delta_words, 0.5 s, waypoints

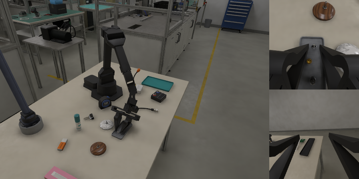R -589 396 29, 98 9 -15, -16 10 -98, 66. L -48 647 626, -31 78 -54, -87 0 49, 24. Camera 667, 2 54 84, 100 -5 0

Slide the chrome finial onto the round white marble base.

R right 0 L down 3 near 4 tipright 1 open 1
